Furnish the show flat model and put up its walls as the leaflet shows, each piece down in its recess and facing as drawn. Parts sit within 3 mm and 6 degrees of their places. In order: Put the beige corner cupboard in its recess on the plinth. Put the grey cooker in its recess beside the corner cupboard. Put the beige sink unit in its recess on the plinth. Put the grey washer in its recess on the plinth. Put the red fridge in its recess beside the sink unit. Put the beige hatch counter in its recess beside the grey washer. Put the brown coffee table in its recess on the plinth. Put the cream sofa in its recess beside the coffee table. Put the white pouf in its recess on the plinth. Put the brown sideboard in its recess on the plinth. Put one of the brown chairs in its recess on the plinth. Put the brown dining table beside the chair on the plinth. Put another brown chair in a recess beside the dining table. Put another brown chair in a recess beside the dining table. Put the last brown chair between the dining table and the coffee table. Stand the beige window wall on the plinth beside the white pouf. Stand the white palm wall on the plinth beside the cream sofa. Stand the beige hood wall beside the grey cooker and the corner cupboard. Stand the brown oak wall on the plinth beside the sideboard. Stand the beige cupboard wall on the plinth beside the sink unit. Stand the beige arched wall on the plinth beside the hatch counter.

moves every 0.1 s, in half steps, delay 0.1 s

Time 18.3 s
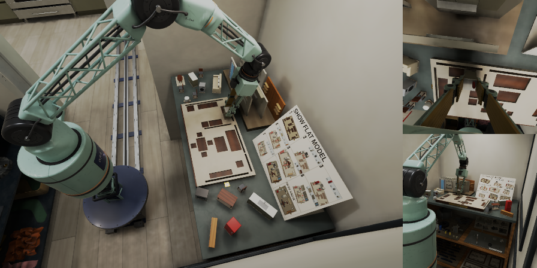C557 R532714428473596494520500402037e464564403

R500508500
R500508500
R500508500
R500506500
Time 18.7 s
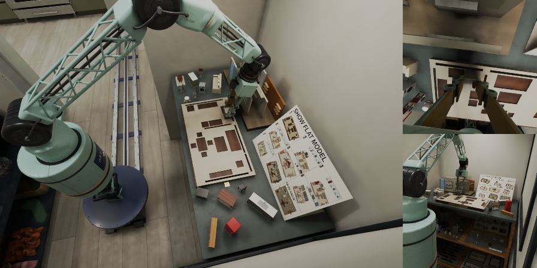C557 R532716429473596494520500402037e464565404

R500500500
hold
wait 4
R500500500500500500510
hold
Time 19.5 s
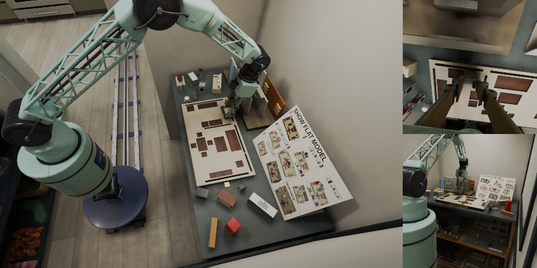C557 R532717429473596494520500402037e464565404

hold
hold
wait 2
R500484500
R499464497
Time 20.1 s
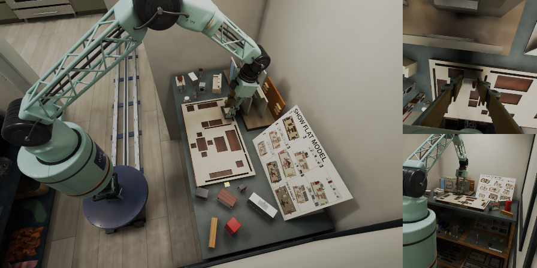C557 R532716429473596494520500402047e464565403

R497440492
R494428482
R485430457498502499500
R478440428499504497506
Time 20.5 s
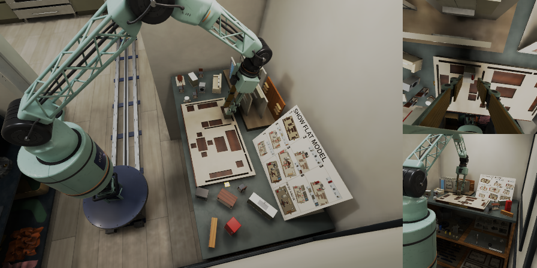C557 R531704426474596494520500402047e459555400

R470470405502508496500
R468496394502510496500
R466512390500514496500
R465510392499514493500
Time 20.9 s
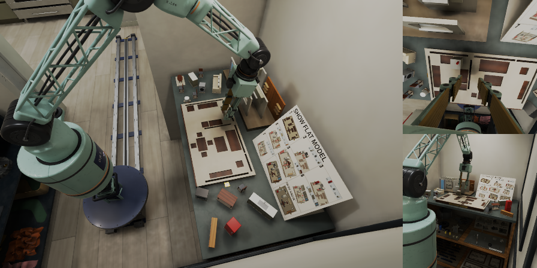C557 R525700407477597497514500401053e453544386

R466510390499514491500
R466510390499514491500
R466510390499514493500
R465510392497514492500
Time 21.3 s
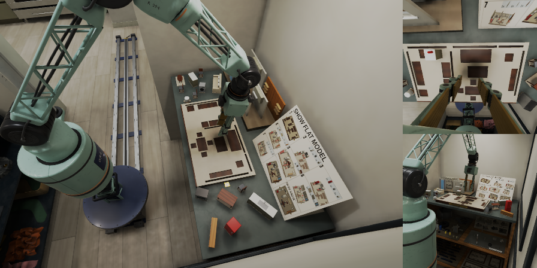C557 R518702384483599500504501400053e447535372

R467510393497514492500
R466510390497514492500
R466510390497514492500
R465510392495516491500
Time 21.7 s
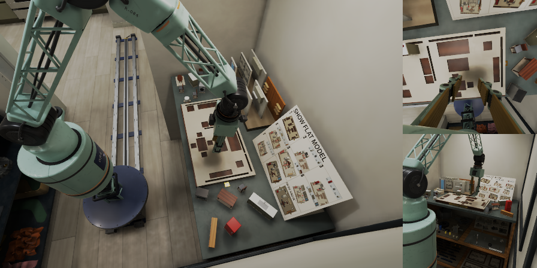C557 R511704362490599502494501400053e442530359

R465512392495516491500
R465510392495514491500
R466512390494512493500
R467512393496512494500
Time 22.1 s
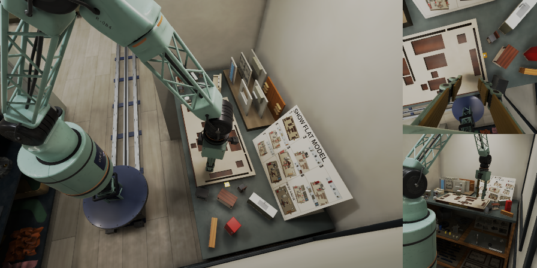C557 R505706343496600502484501401053e438527349

R470510401495510496500
R472510412494506498500
R479512435496504498500
R485514453496502500500
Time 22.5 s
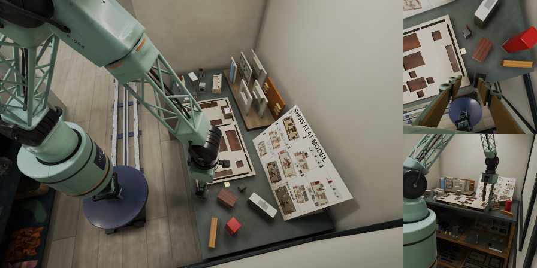C557 R498709321500600501477501403053e434526334

R493514471
R495514485
R499512493
R499508497
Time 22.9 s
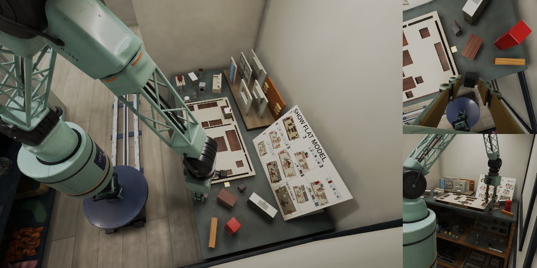C557 R496712315500600500476500403053e435527332

hold
R499502502
hold
hold
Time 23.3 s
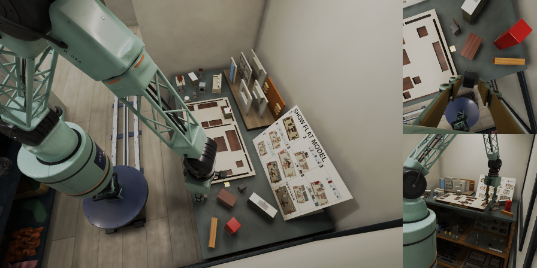C557 R496712315500600499476499403053e436528332

hold
R500520500
R502540501
R502548501
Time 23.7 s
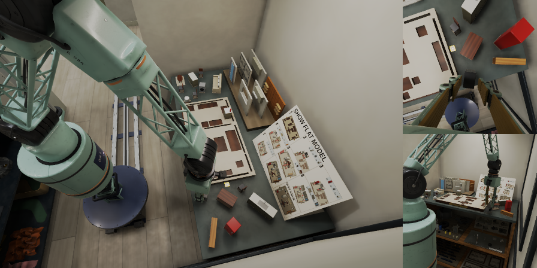C557 R496715315500600499476499403053e437528332

R502538501
R499524502501500498500
R500516500
hold
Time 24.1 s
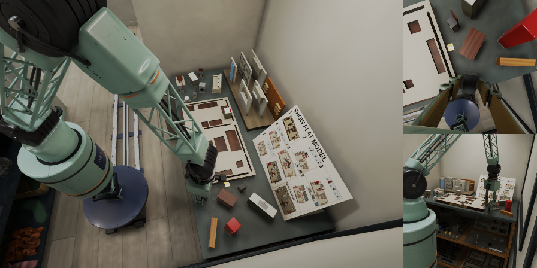C557 R496722315500600500476500403053e442534330

R500502500
hold
R499500502500500500474
hold
R500500500
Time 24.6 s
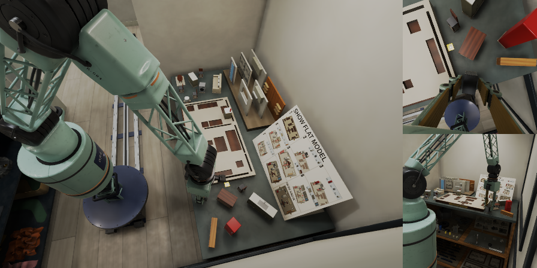C557 R496723315500600500476500403053e442534330

hold
hold
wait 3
R500484500
R500466504
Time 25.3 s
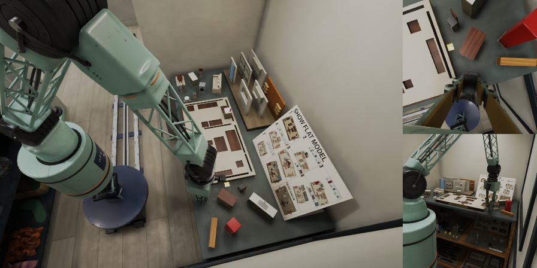C557 R496723315500600500476500403036e442533330

R502442516
R508432532500502500500
R517436559499508502500
R523448585499512502500
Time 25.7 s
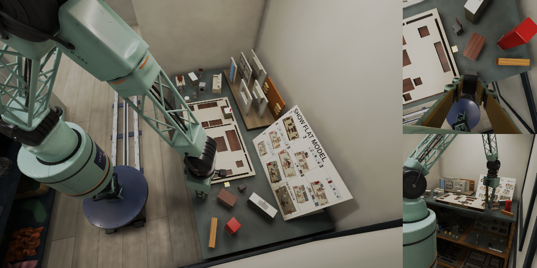C557 R497711320501600499475500403036e435526337

R528464605500518500500
R528472609503524499500
R528476609503530499500
R528476609503532499500
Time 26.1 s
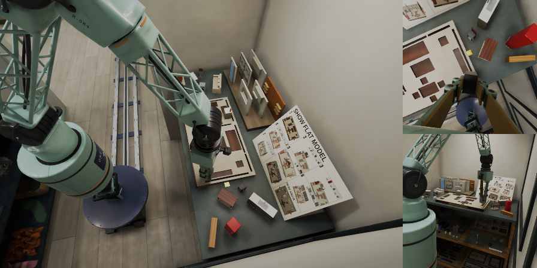C557 R502703340501600498461498408036e433523351

R527474611503532499500
R528474609503530497500
R528474609503530497500
R528474609503530497500
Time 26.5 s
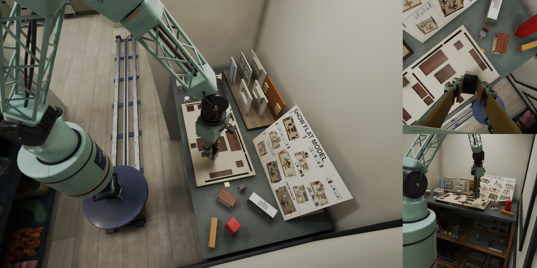C557 R508698363501600497441498419036e433522365

R528474609503532499500
R530476610503532499500
R528476609503530499500
R528474609503530499500
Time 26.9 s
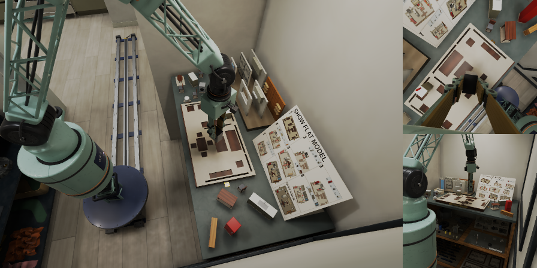C557 R514693385501600496424498435036e433523377

R528474609503530497500
R530476610502530496500
R528476609501530498500
R528476609501532498500
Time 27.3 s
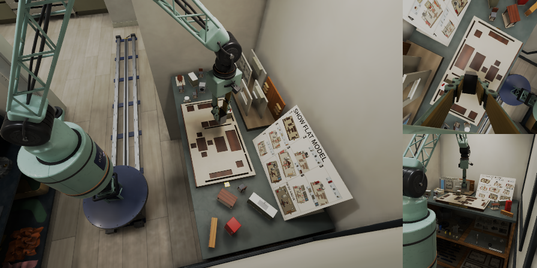C557 R520687407501600495412499453036e433526390

R528474609503530499500
R529478607503528499500
R528500600501524498500
R525530591501518498500
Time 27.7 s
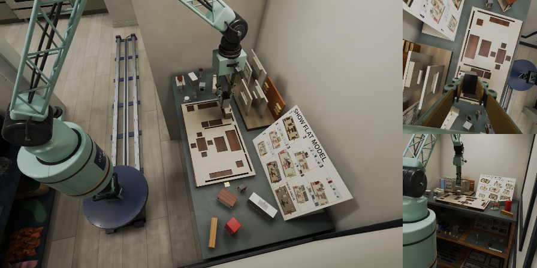C557 R525683430500600494404498473036e436531401

R519568564503510499500
R511596535503504497500
R505604513
R503594503
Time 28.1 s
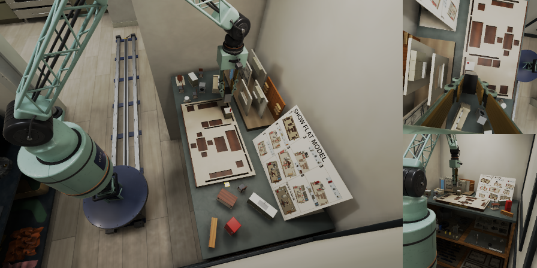C557 R529697441499600493402498479036e444542409

R501572498
R502554496
R500534496
R499524497
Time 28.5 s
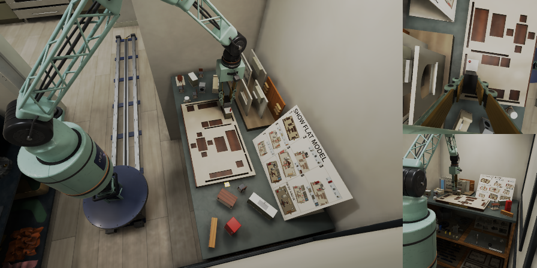C557 R529711442500600494402499479036e449548411

R501514498
R500510500500500500500
hold
hold
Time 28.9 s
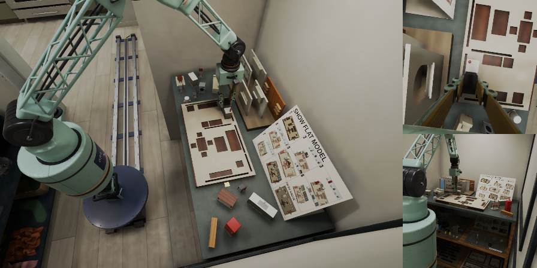C557 R529714441500600495402499479036e449549411

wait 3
R500500500
R499504502
R498506504
R498506504
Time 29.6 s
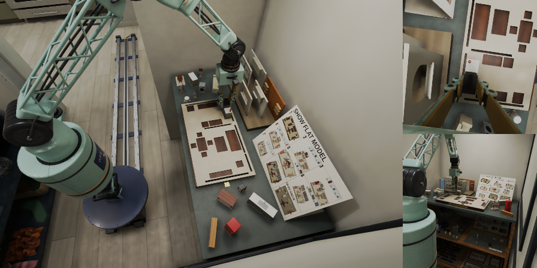C557 R529715442500600495402499479036e450549412

R499506502
R499506502
R499506502
R500504500503500499500
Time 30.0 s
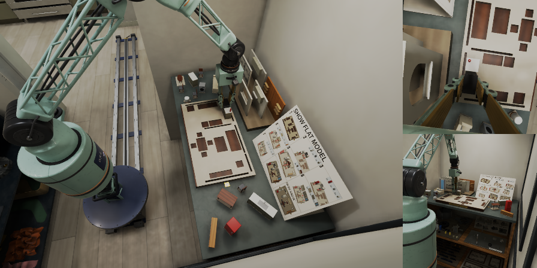C557 R529716442500600495402499479036e450550412

R502506496504500500500
R502508494508500501500
R500506496509500504500
hold
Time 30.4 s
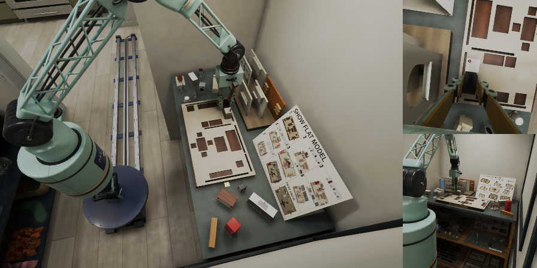C557 R529717442500600498402499479036e451550410

hold
R500500500
hold
R500500500500500500510
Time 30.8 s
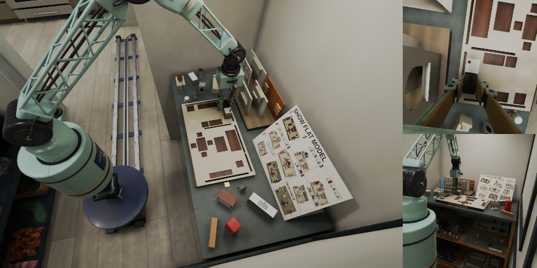C557 R529717441499600500402499479036e451550409

hold
hold
hold
hold
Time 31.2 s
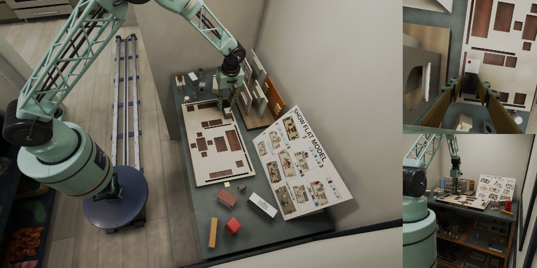C557 R529717441499600500402499479046e451550409

hold
R501484498
R502464494
R504440480
R510432461500500500508
R518436432500498500500
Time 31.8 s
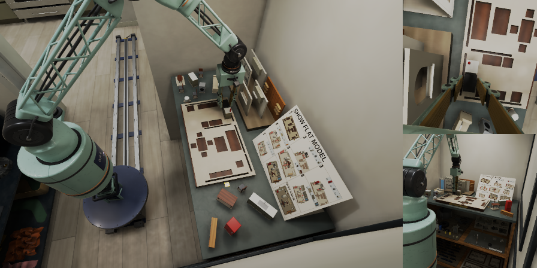C557 R530709439500600500402500479046e448544405

R521450407500494500500
R526470392499490502500
R526484385499486502500
R529496384499484502500
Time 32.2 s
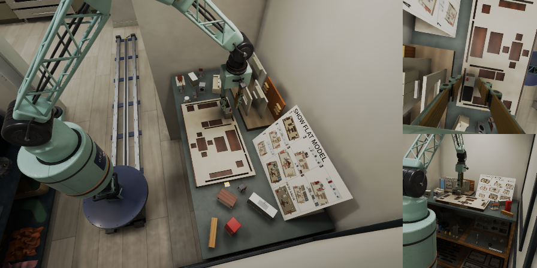C557 R534700420500600500403500474054e447539392

R527502383497482501500
R527504383498480499500
R527506383498480499500
R528506382496482498500
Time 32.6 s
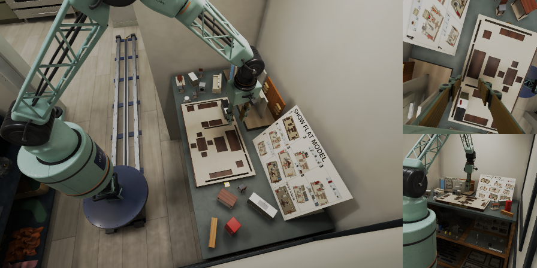C557 R540700396499600501408500461054e451540378

R529508384496482498500
R528506386496482498500
R529504384498482499500
R529506384498482499500
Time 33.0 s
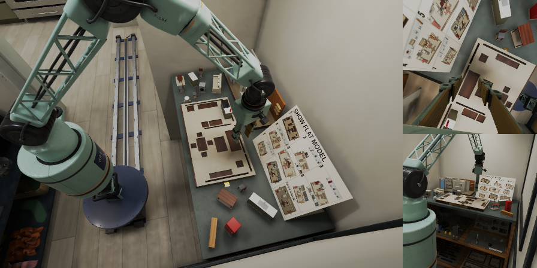C557 R545701372499600501414500449054e455543365

R527508383498482499500
R527506383496482498500
R527506383496480498500
R529506384496480498500
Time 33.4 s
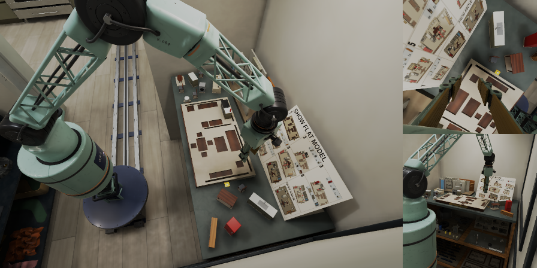C557 R551702348499600501422500438054e458547351

R527506383498482499500
R527506383499484497500
R526510385497484497500
R528510392497488497500
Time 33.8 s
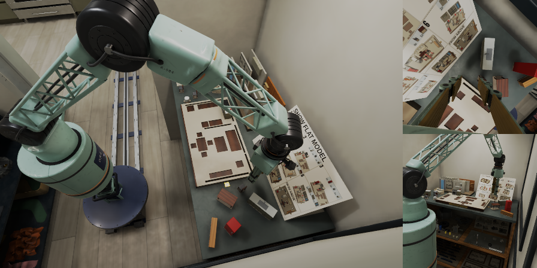C557 R556704324499600501430500428054e461553337

R525510404496492498500
R519512423
R512510444496498498500
R508510464
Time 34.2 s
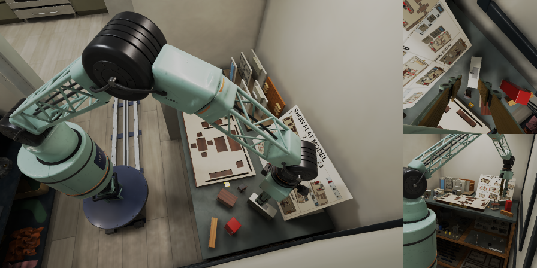C557 R561706306499600501434500424054e464560328

R507510479
R504510491
R501510498
hold
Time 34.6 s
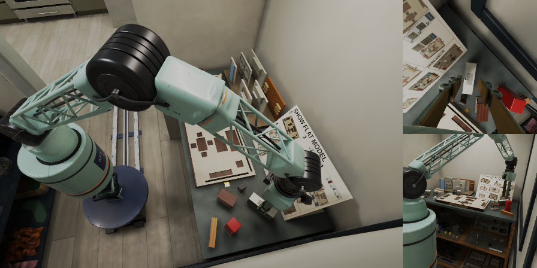C557 R562708301499600500435500424054e465562326

hold
hold
hold
hold
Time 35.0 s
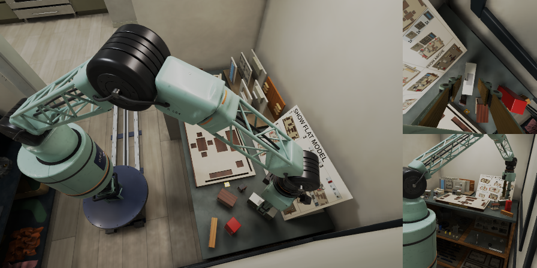C557 R562708302500600500435500424054e465561327

R500518500
R499536502
R501554503
R501554503
R501546503
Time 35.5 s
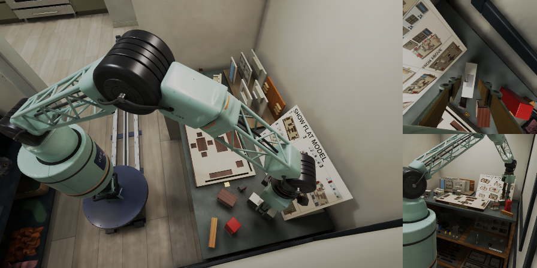C557 R562715302499600500435499424054e467565326

R499534502
R500520500
R500510500
R500506500
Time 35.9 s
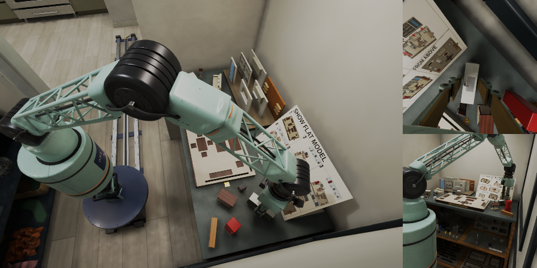C557 R562722302499600500435499424054e469569326

hold
hold
R500500500500500500474
hold
hold
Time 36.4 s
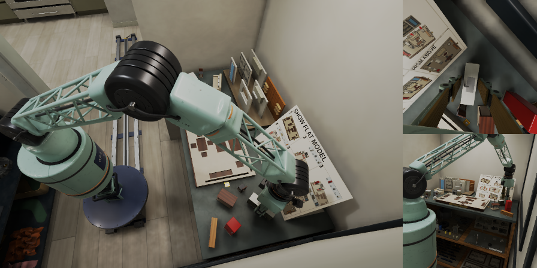C557 R562723302500600500435500424054e470569326

hold
hold
hold
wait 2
R500482500
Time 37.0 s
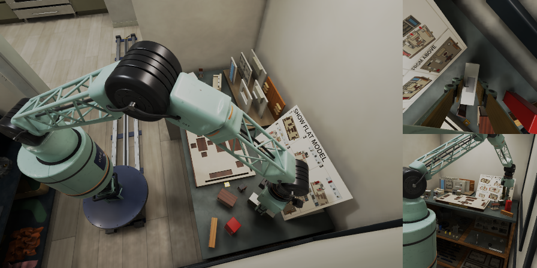C557 R562723302500600500435499424036e470569326

R499462502
R494436508
R488422519
R472414540500498500500
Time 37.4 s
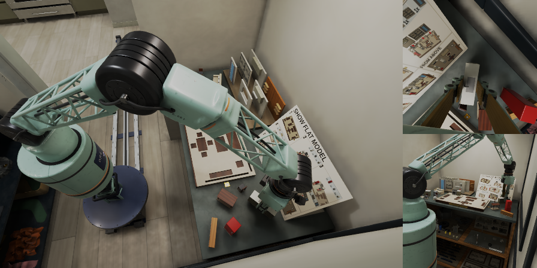C557 R561712304500600500435500424036e465561328

R460416559
R448438578501492503500
R441462590500488504500
R436486597500482504500
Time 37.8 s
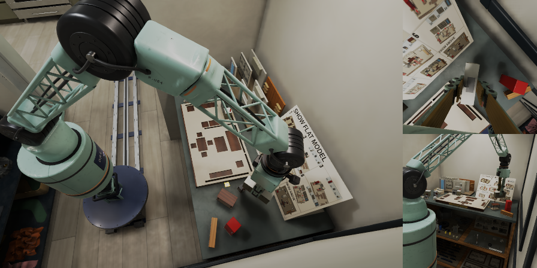C557 R551699319502600499438500421036e455546337

R434498600500480504500
R435506599503476503500
R436510601503476503500
R438510602503476503500
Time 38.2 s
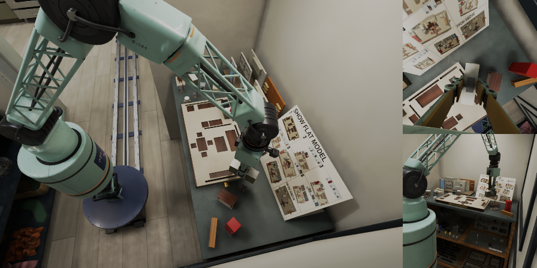C557 R538700339502600499452500412036e449537349

R442510604501476503500
R444510602501476503500
R445510605501476503500
R449508607503476503500
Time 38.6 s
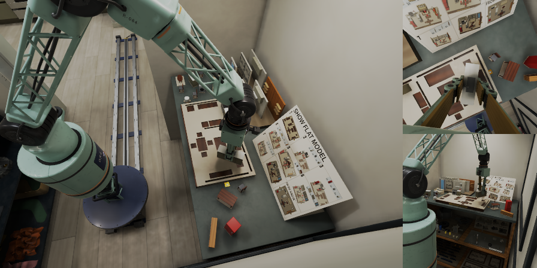C557 R526702360502600498467499405036e443531361

R453510608503478503500
R455512609503478503500
R458512610504476502500
R462510612502476501500
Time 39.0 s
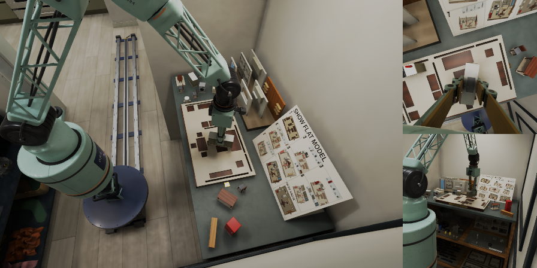C557 R517704382502600498483498401036e440529374

R468508614502476501500
R471510616502476501500
R476510616504476502500
R478510614504476502500
